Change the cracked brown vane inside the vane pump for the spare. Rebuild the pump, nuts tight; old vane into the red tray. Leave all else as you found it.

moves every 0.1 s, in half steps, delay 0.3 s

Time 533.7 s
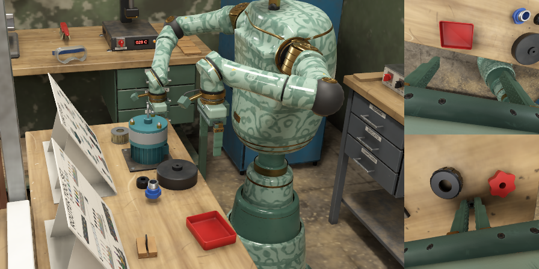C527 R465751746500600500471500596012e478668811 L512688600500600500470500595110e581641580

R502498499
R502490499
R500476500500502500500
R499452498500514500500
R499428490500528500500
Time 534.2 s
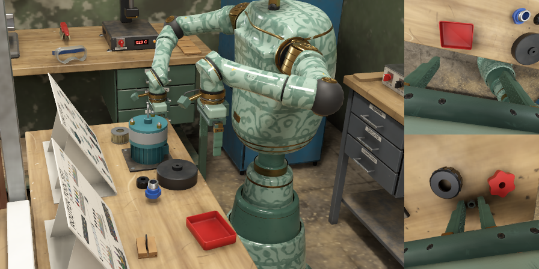C527 R465751746500600500471500596023e478668811 L512688600500600500470500595110e581641580

R500414479500540500500
R500410466500544500500
R498416452502546499500
R497420442501546498500
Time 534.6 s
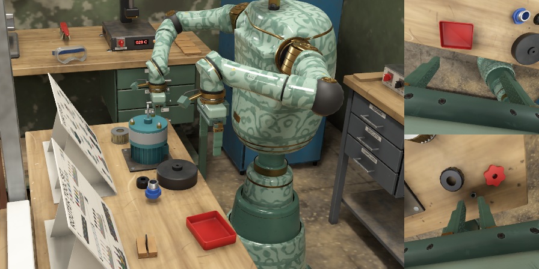C527 R465739744500600500486500599023e477663812 L512688600500600500470500595110e581641580

R499430434499546498500
R498438425500546500500
R498446419500544500500
R497452415500544500500
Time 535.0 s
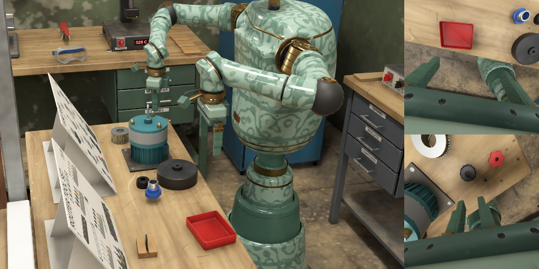C527 R464721733500600500521500598023e472652805 L512688600500600500470500595110e581641580

R498466417500542500500
R499480427498536501500
R499492448498526501500
R500504471498516501500
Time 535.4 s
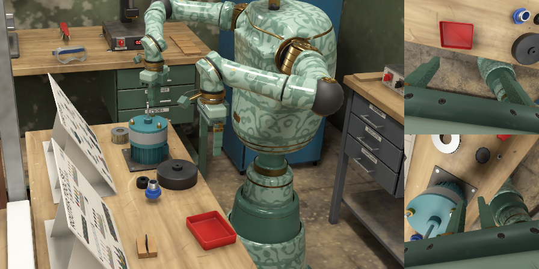C527 R464709715500600500553500585023e467643788 L512688600500600500470500595110e581641580

hold
hold
R500500500500500500500
hold
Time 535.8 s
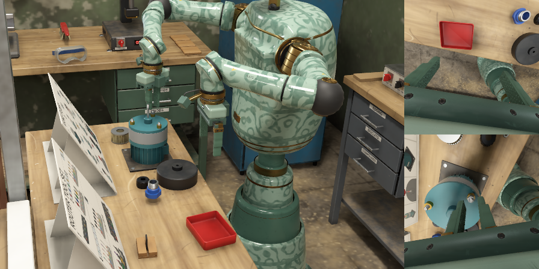C527 R464708705500600500567500574023e466639776 L512688600500600500470500595110e581641580

hold
R502504501
R501510502
R501516502
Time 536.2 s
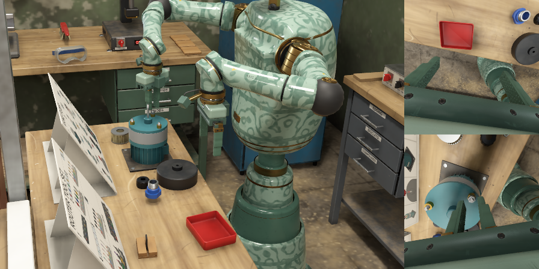C527 R464709705500600500567500574023e466640776 L512688600500600500470500595110e581641580

R500520500
R500516500
R500510500
hold
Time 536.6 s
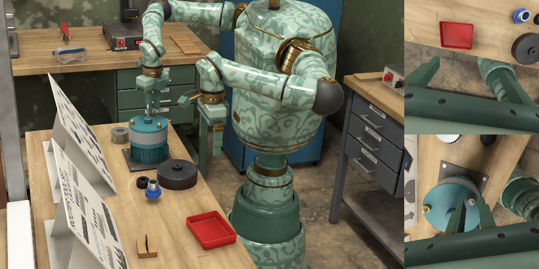C527 R464711705500600500567500574023e466641776 L512688600500600500470500595110e581641580

hold
hold
R502500501500500500477
hold
hold
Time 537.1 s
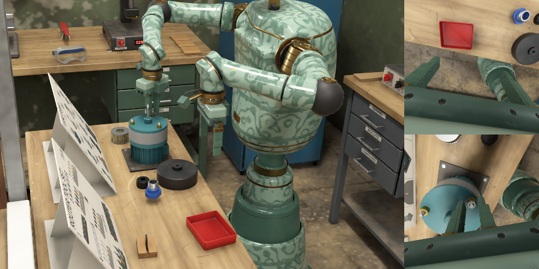C527 R464713705500600500567500574023e466643775 L512688600500600500470500595110e581641580

hold
R501498502500476500500
R501498502500432500500
R501498502500404500500
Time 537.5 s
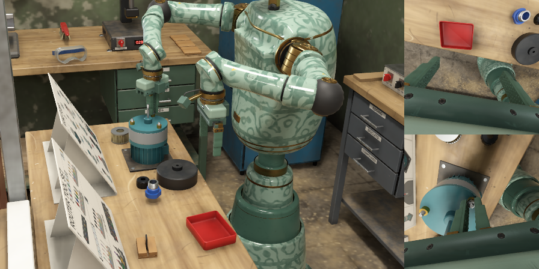C527 R464713705500600500567500574012e466643776 L512688600500600500470500595110e581641580

R500498500500396500500
R502498499500394500500e501534504
R500498500500396500500
R500498500500394500500
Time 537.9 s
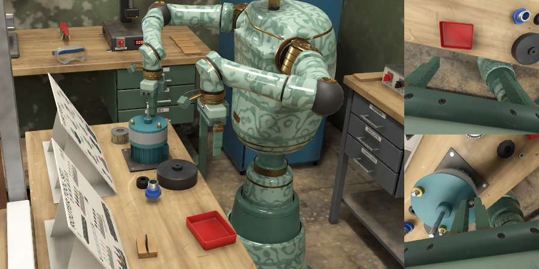C527 R464714705500600500519500598012e465646776 L512688600500600500470500595110e581641580

R500498500500394500500
R500498500500396500500
R500498500500396500500
R500498500500394500500e505534503
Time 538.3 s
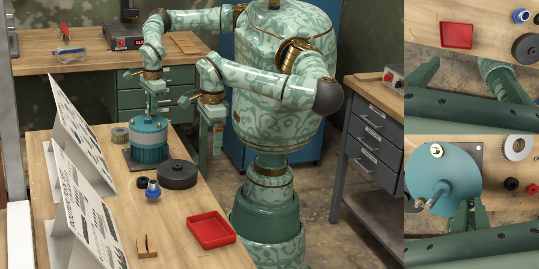C527 R464714705500600500442500581012e466653777 L512688600500600500470500595110e581641580

R500498500500394500500
R500498500500394500500
R500498500498396501500
R500498500500394500500
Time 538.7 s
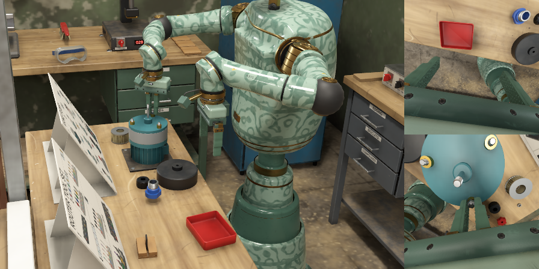C527 R464714705500600500401500515012e466659777 L512688600500600500470500595110e581641580

R500498500500394500500e507530496
R500498500500396500500
R500498500498394501500
R500498500498394501500
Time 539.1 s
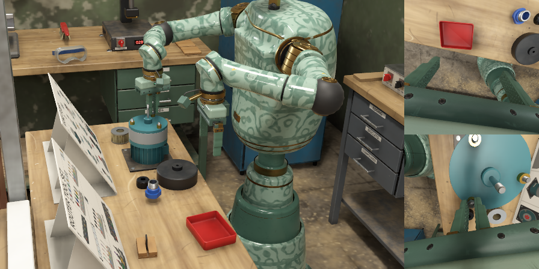C527 R464714705500600500421500438012e468664777 L512688600500600500470500595110e581641580

R500498500500396500500e510532493
R499498498501396502500
R499498498499396502500
R499498498498394501500e512532492
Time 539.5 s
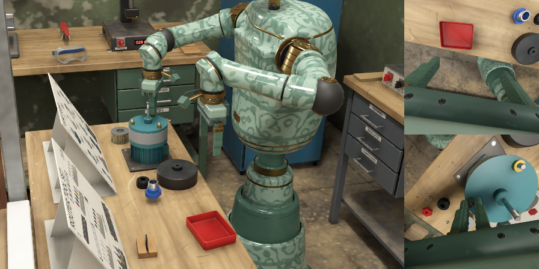C527 R464714705500600500491500400012e469671776 L512688600500600500470500595110e581641580

R499498498500394500500
R499498498498394501500e506516494
R499498498498394501500e502504499
R499498498498396501500e500500500
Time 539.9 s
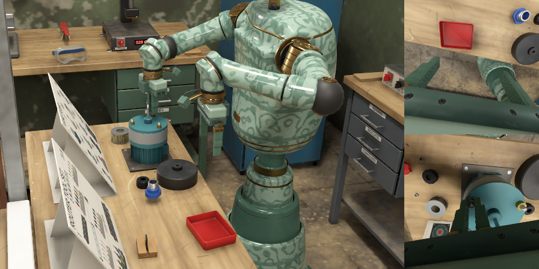C527 R464714705500600500565500424012e472677774 L512688600500600500470500595110e581641580

R499498498500394500500e502502499
R499498498501420502500
R499498498498462501500
R499498498498490501500
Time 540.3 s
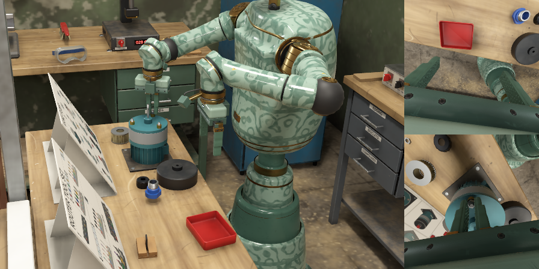C527 R464714705500600500600499495012e473679774 L512688600500600500470500595110e581641580

hold
hold
R499498498500502500511
hold
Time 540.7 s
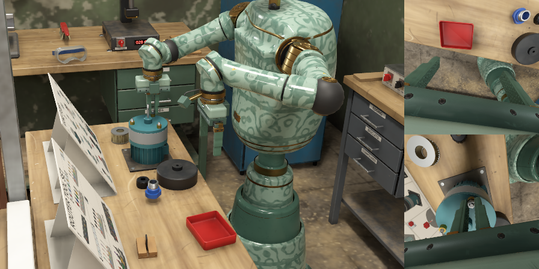C527 R464714705501600500597500523012e473681773 L512688600500600500470500595110e581641580

R502500499
hold
R502500501500524500500
R502500501500566500500
